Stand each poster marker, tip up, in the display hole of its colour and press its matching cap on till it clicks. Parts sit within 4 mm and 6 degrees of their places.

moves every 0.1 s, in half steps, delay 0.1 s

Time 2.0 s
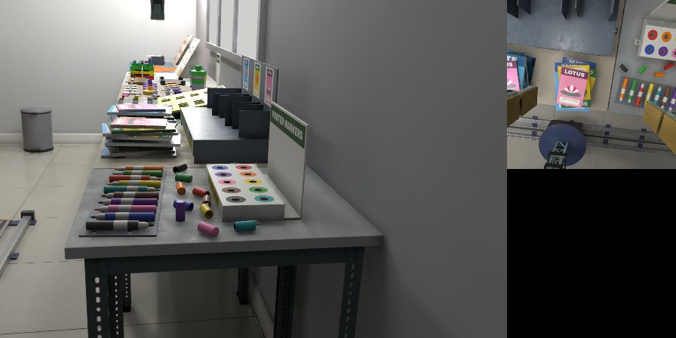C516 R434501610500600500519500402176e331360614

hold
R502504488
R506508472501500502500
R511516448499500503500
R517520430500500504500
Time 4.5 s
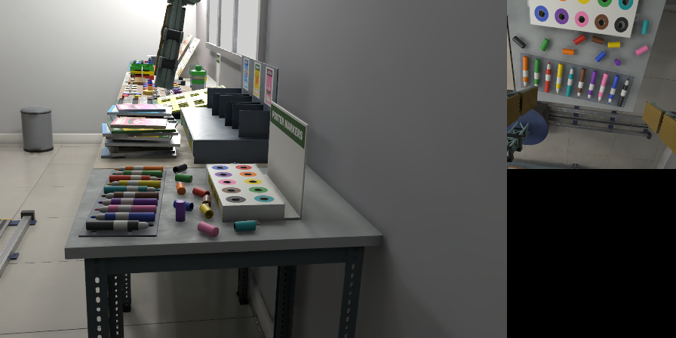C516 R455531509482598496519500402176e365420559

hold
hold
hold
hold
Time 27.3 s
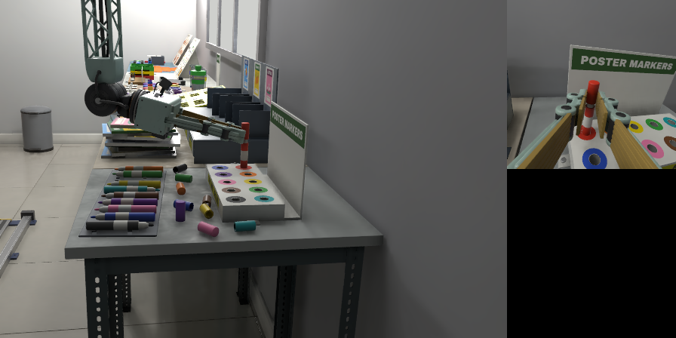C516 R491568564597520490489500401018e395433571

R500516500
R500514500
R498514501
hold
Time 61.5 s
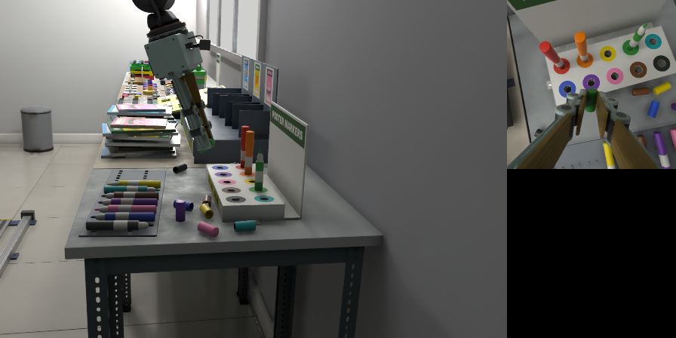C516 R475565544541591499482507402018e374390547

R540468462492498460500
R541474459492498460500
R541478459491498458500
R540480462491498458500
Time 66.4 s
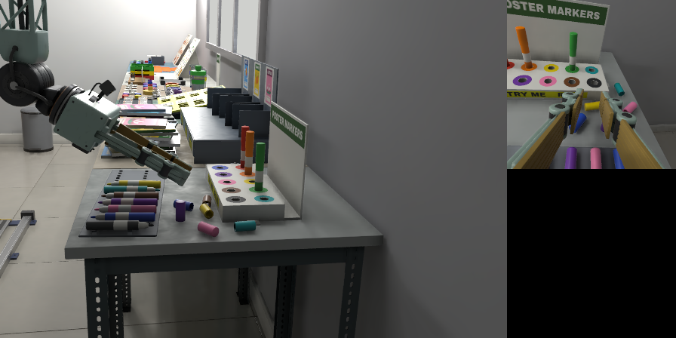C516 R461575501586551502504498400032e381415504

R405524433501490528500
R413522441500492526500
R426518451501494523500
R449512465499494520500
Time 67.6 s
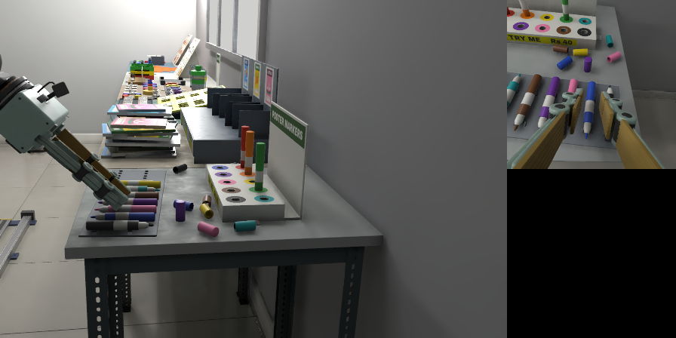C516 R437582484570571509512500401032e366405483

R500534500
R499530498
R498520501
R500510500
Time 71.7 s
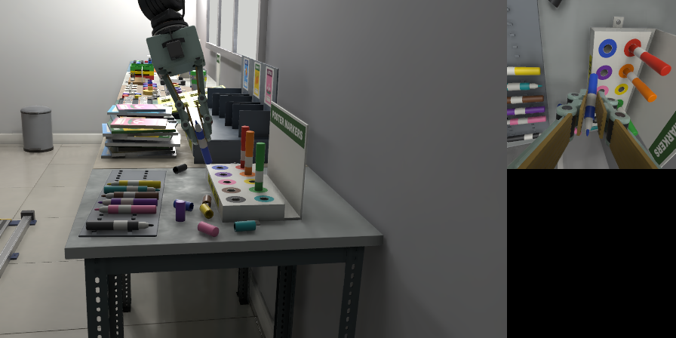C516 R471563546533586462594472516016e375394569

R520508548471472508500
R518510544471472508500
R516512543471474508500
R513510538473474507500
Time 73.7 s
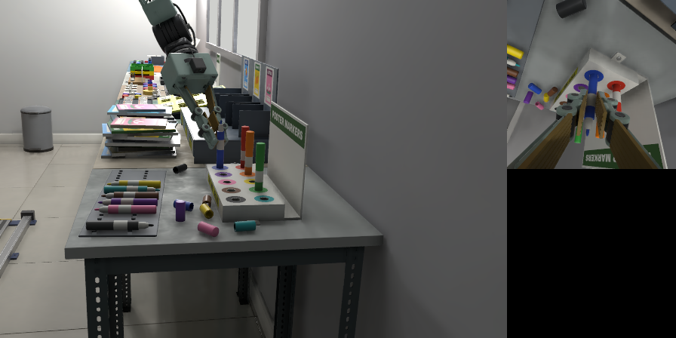C516 R479571564541571443581500559016e381412594

R500512500
R500512500
R500510500
R500512500
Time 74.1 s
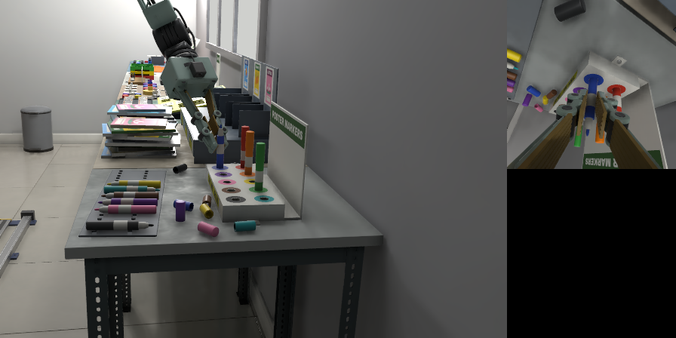C516 R479573564541571443581500559016e382414594

R500512500
R500512500
R500512500
R500512500
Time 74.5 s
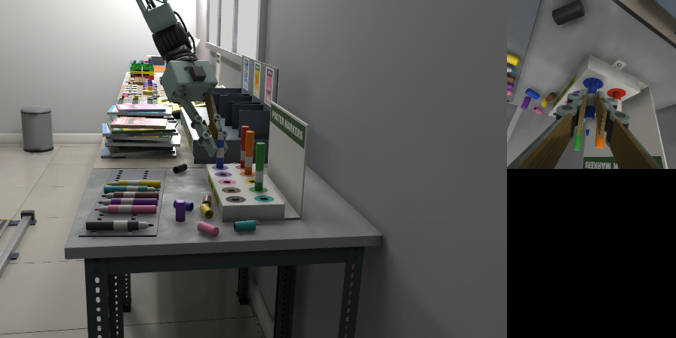C516 R479576564541571443581500559016e383416594

R500508500
hold
hold
R500500500500500500515
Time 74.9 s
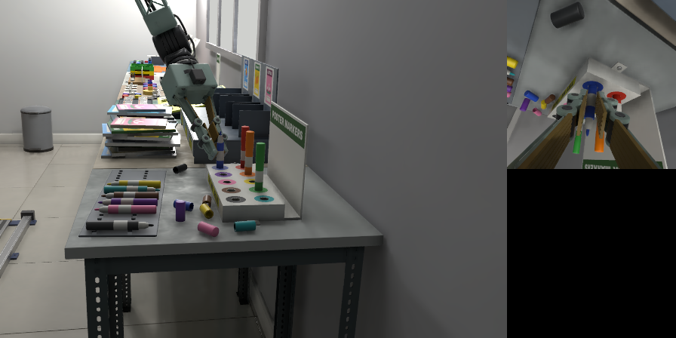C516 R479577564542571443581500559016e383417594

hold
hold
hold
hold
hold
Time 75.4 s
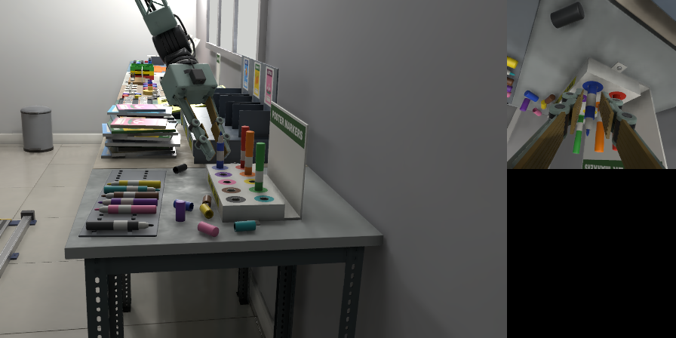C516 R479577564542571443581500559032e383417594

R495500504500498500500
R486502514501492502500
R475502519503486503500
R466502512504482505500
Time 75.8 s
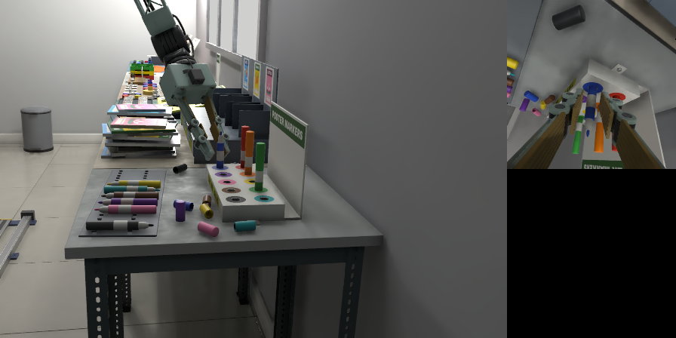C516 R477577566543571445579500562032e382415595

R459502495504482505500
R459500474507480506500
R461502453508480508500
R470502428506480508500
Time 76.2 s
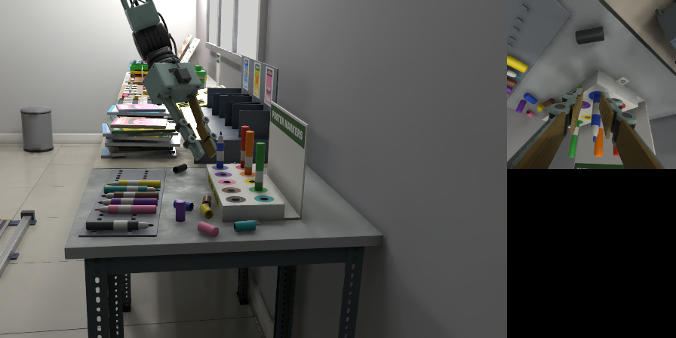C516 R469577564549574454569500572032e380407588

R479504411506482508500
R485504396506482508500
R490502387505482507500
R496506385504484505500
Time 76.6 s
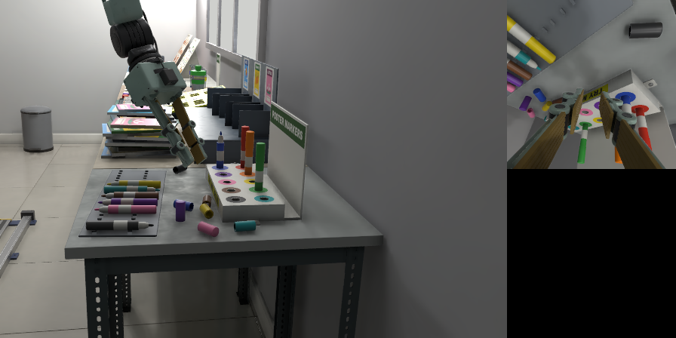C516 R464578545551578463558501581032e380401568

R498508384504484505500
R502506391504486505500
R503506397504486505500
R505508412503488503500
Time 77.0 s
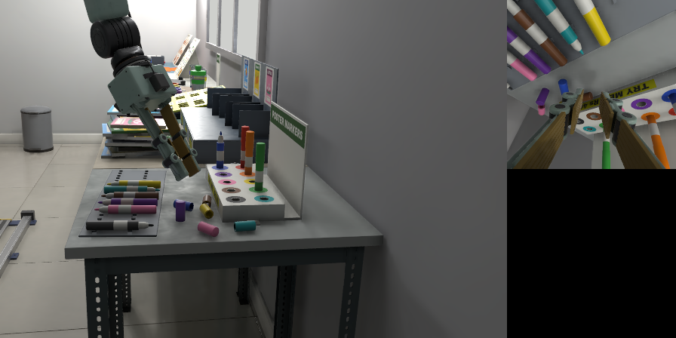C516 R464580522552581471549500587032e381400545

R503510429501490502500
R502512454501492502500
R502510473
R501504487
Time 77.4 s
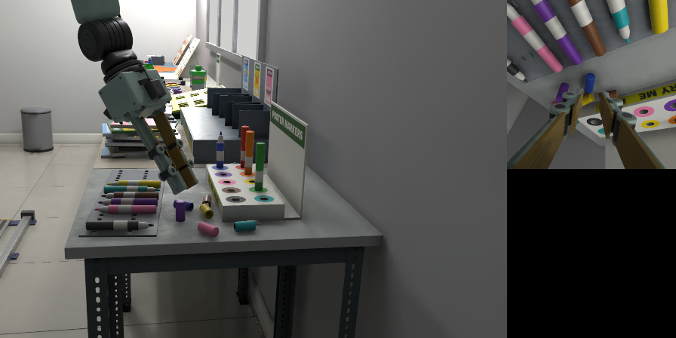C516 R465582509552582476542500591032e380402534

R501502497500500500500
hold
hold
R501516502
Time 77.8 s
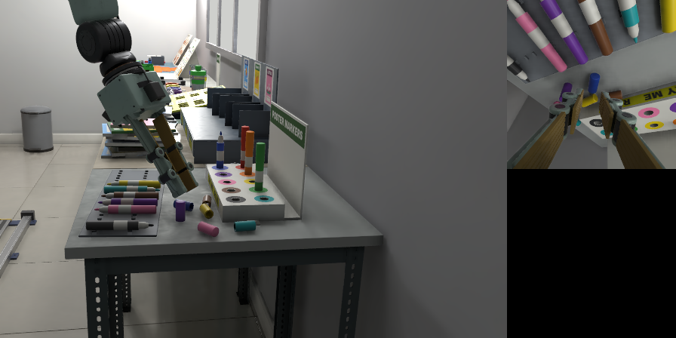C516 R465582508552582476542500591032e380402533

R501528502500502500500
R500536500500504500500
R500530500
R498520501
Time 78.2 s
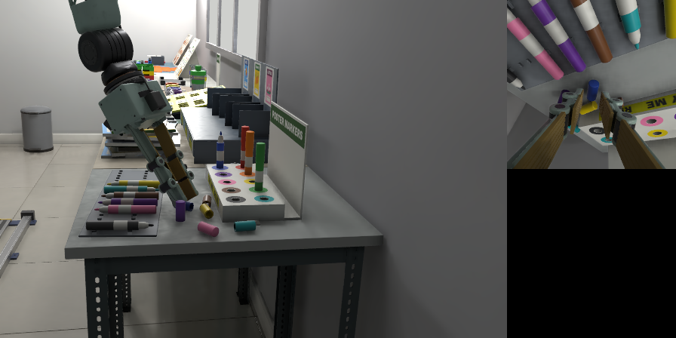C516 R465588508551582475544500590032e384407534

hold
R500502500
hold
R500502500500500500468
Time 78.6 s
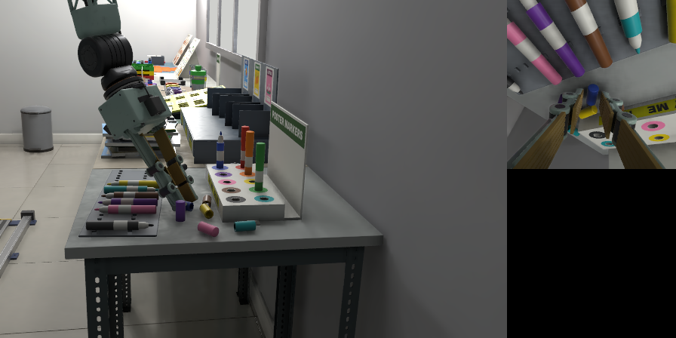C516 R465590508551582475544500590032e384408534

hold
R500498500
hold
hold
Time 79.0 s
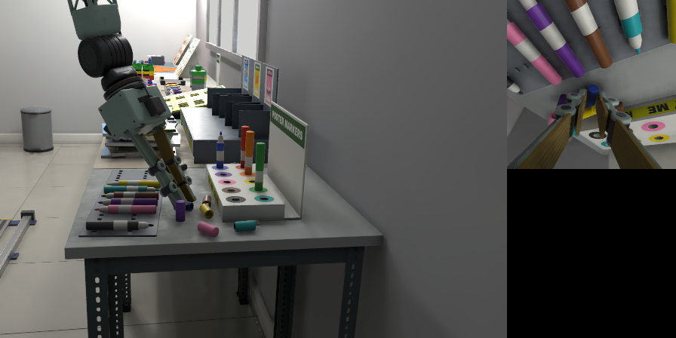C516 R465590508551582475544500590018e384408534

hold
R500498500
R500482504507506501500
R500462511514512503500
R498448516524518505500
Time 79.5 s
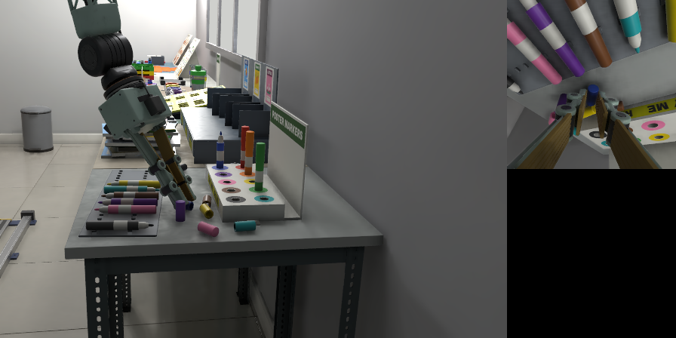C516 R465587508551583476546497589018e382405534

R499446520529522507500
R498448522534524508500
R500452526534524508500
R501458528534524508500
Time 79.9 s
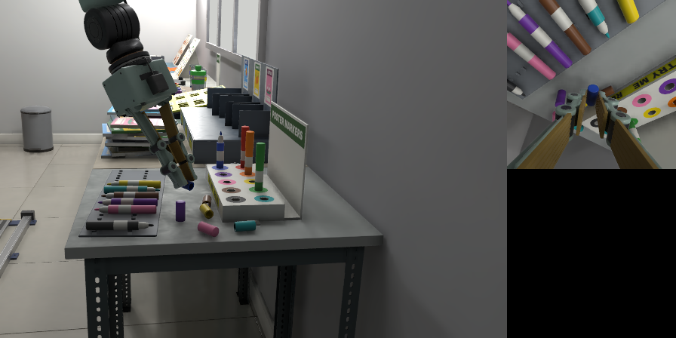C516 R464576513544589485560483578018e375394532

R502462532534522508500
R503466533534522508500
R508466536535522507500
R506472536535524507500
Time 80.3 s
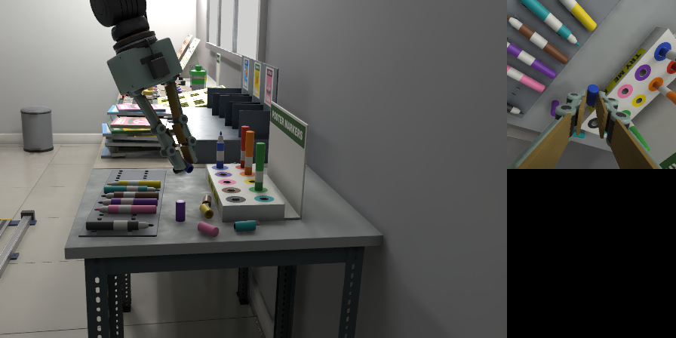C516 R464569519538592499574470561018e371389530

R506472536535524507500
R508476536535522507500
R508478536535522507500
R509480537535522507500
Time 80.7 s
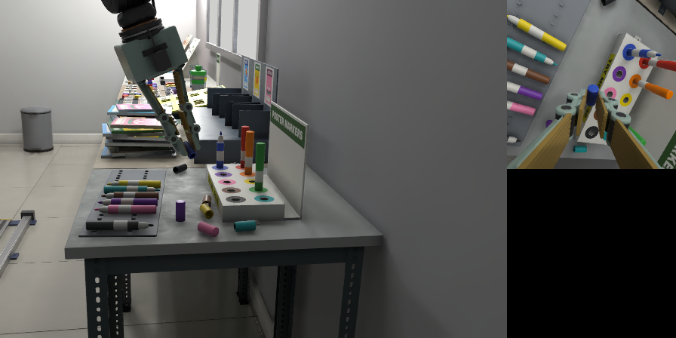C516 R465564527535593514584463539018e370388527

R509480537535524505500
R511482537535524505500
R513484536535524507500
R513486536535522507500
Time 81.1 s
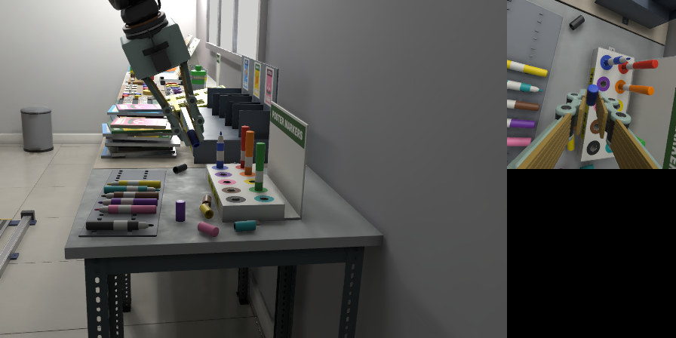C516 R467560535534589529591461514018e370389524

R515488535535522507500
R515490535535524505500
R516490534534524508500
R516490533534524508500
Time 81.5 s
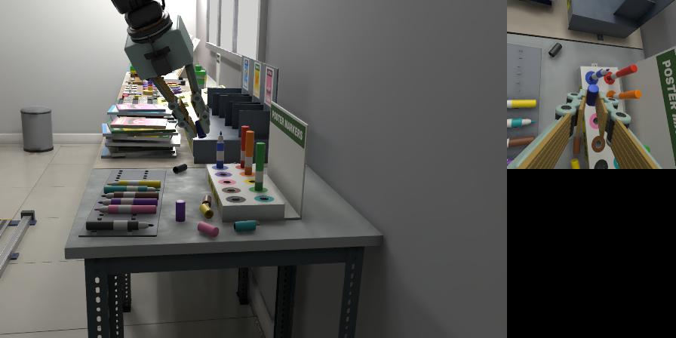C516 R470557542535583543593466490018e372392522

R515490531535524507500
R517494530535524507500
R516496528535524505500
R517500525534524508500
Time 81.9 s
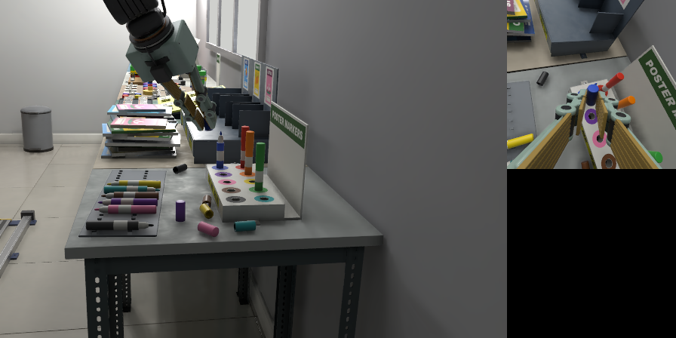C516 R474555549539574555591476467018e374397519

R516502524534524508500
R515506522534524508500
R515510520533522506500
R512510514526518505500
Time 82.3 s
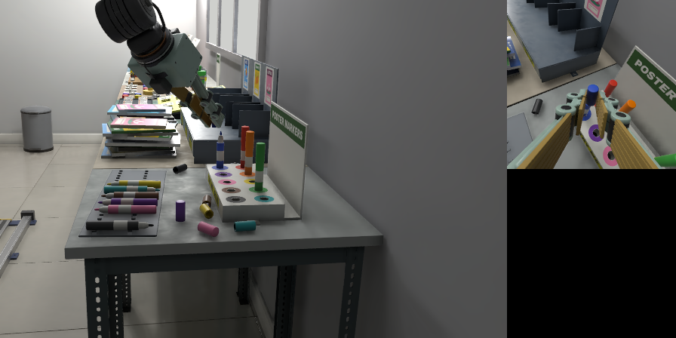C516 R477555553544565562586490450018e377401517

R511512511519512503500
R506508508
hold
hold
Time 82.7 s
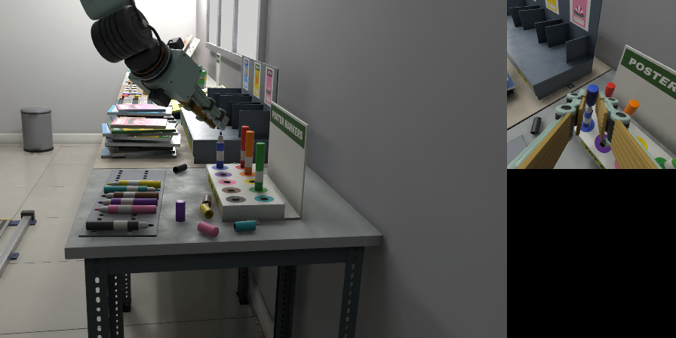C516 R479557556548557566581500441018e380407515

R500500500
hold
R500508500
R500518500
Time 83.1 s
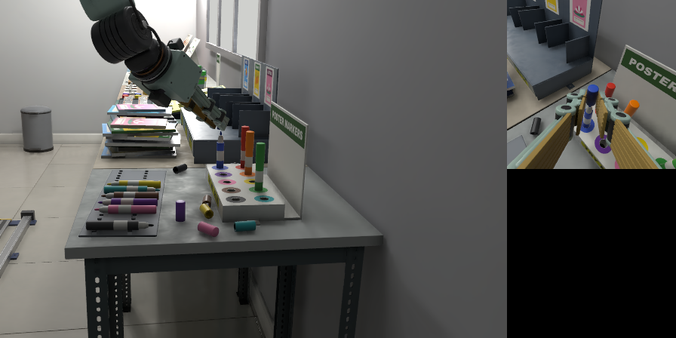C516 R479558556548558566581500441018e380407515

R500526500
R500528500
R500526500500502500500
R500526500
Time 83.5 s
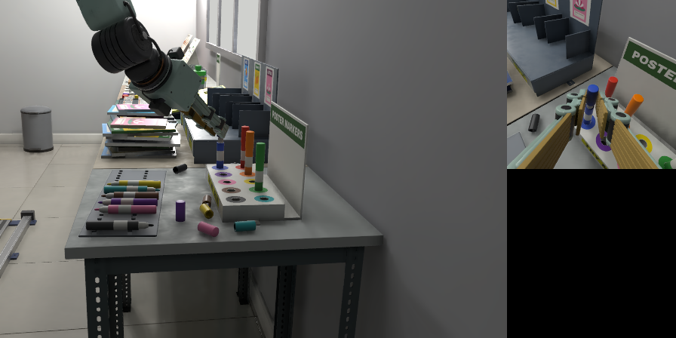C516 R479563556548557566581500441018e382412515

R500522500
R500516500
R500512500
R500514500
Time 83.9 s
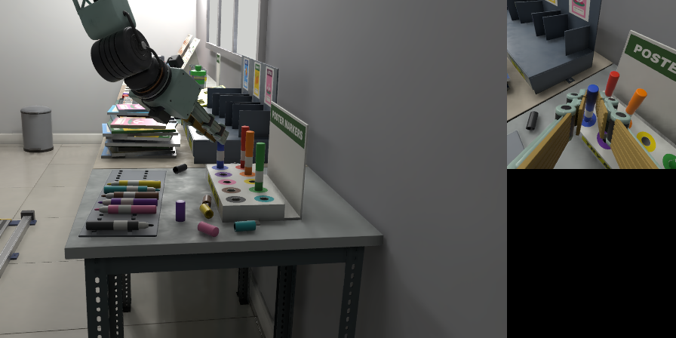C516 R479566556549556566581500441018e384414514

hold
hold
R498508501497500503510
R498502501497500503514
R500502500498500501500
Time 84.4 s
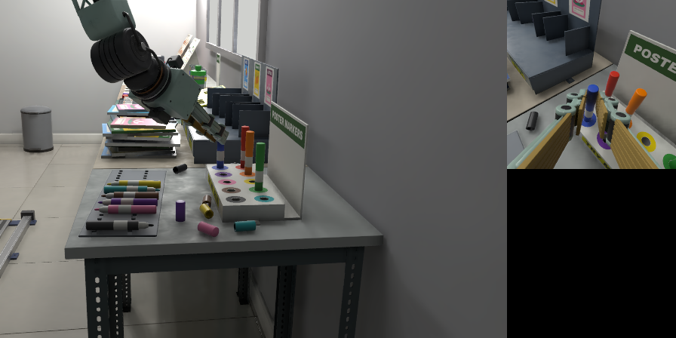C516 R479566556549557566581500441019e383414514

hold
R500498500
R497500499
R486504488499508503500
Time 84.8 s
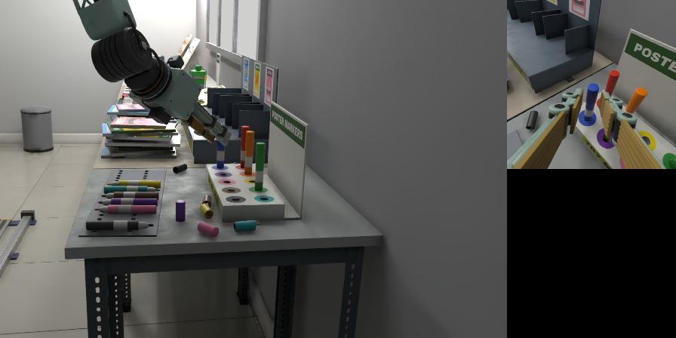C516 R479566556549557566581500441032e383414514

R474510474499518503500
R454514467498528505500
R437522463497534508500
R423526465497538508500
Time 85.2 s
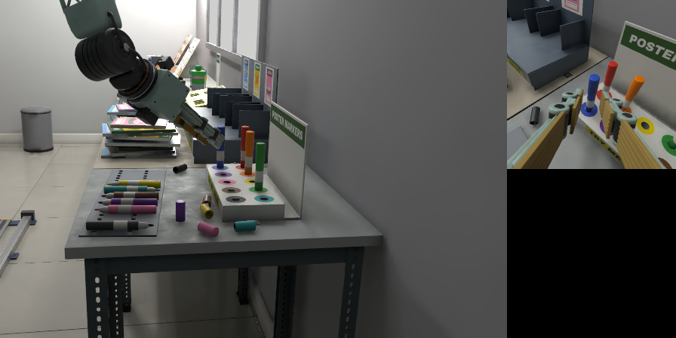C516 R472568551556559558571502430032e380408514

R414528464496540510500
R408532467494540511500
R405530470494538511500
R408530471494538511500
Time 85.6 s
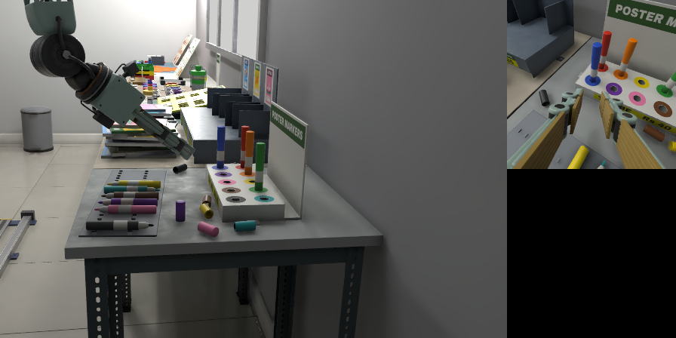C516 R454574543567563539548503412032e378404516

R411530474494538511500
R420528479493538509500
R431522481493534509500
R449518486494526507500
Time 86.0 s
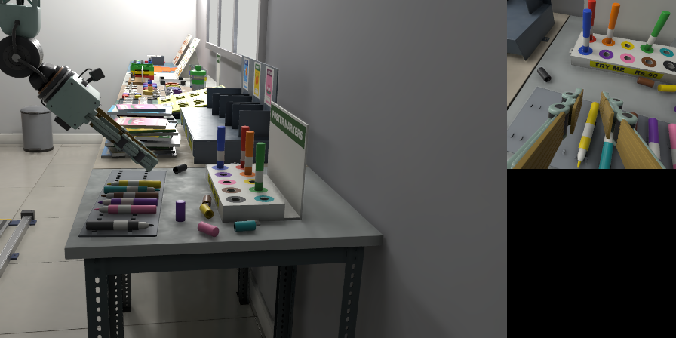C516 R438579539571568521526503404032e379403521

R468512490494518507500
R485506495495510504500
R496500500
R500500500
